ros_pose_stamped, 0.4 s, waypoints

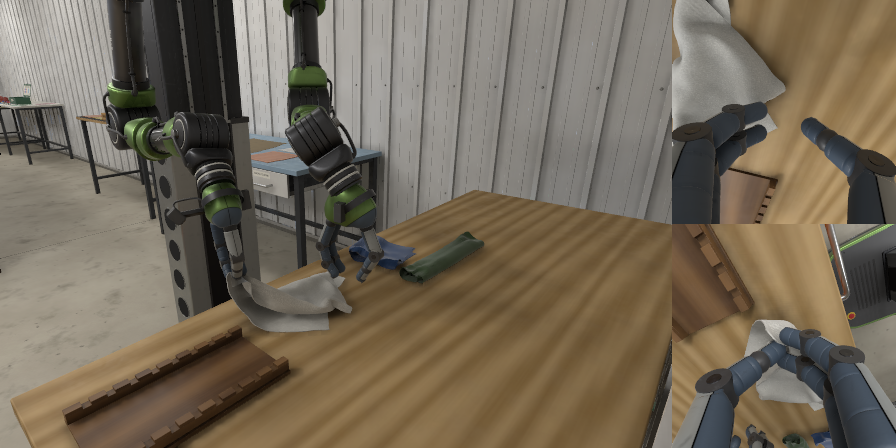R 395 -252 962, 7 6 -100, -94 34 -4, 0, tips 0 -7 145, 12 5 147, -12 0 145. L 532 -111 954, -3 0 -100, 98 20 -3, 30, tips 0 24 145, 12 -23 147, -12 -23 147. Base. Camera 974 -609 1279, -65 68 -34, 73 69 -1
right_pose: {position: {x: 0.3949, y: -0.2521, z: 0.9619}, orientation: {x: -0.572, y: 0.819, z: 0.008, w: 0.045}}
right_gripper: {position: 0.0000}
right_thumb: {thumb_x: 0.0000, thumb_y: -0.0072, thumb_z: 0.1451}
right_index: {index_x: 0.0115, index_y: 0.0048, index_z: 0.1474}
right_middle: {middle_x: -0.0115, middle_y: -0.0004, middle_z: 0.1455}
left_pose: {position: {x: 0.5316, y: -0.1115, z: 0.9543}, orientation: {x: -0.631, y: -0.775, z: 0.009, w: 0.009}}
left_gripper: {position: 0.0300}
left_thumb: {thumb_x: 0.0000, thumb_y: 0.0242, thumb_z: 0.1454}
left_index: {index_x: 0.0115, index_y: -0.0230, index_z: 0.1466}
left_middle: {middle_x: -0.0115, middle_y: -0.0226, middle_z: 0.1468}
base: {forward: 0.0000, left: 0.0000, turn_left: 0.000}

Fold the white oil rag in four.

right_pose: {position: {x: 0.3942, y: -0.2530, z: 0.9609}, orientation: {x: -0.483, y: 0.867, z: 0.020, w: 0.121}}
right_thumb: {thumb_x: 0.0000, thumb_y: 0.0088, thumb_z: 0.1370}
right_index: {index_x: 0.0115, index_y: -0.0101, index_z: 0.1405}
right_middle: {middle_x: -0.0115, middle_y: -0.0100, middle_z: 0.1408}
left_pose: {position: {x: 0.5267, y: -0.1378, z: 0.9397}, orientation: {x: -0.611, y: -0.792, z: 0.013, w: 0.008}}
left_gripper: {position: 0.0302}
left_thumb: {thumb_x: 0.0000, thumb_y: 0.0245, thumb_z: 0.1455}
left_index: {index_x: 0.0115, index_y: -0.0229, index_z: 0.1470}
left_middle: {middle_x: -0.0115, middle_y: -0.0227, middle_z: 0.1469}
base: {forward: 0.0000, left: 0.0001, turn_left: 0.000}
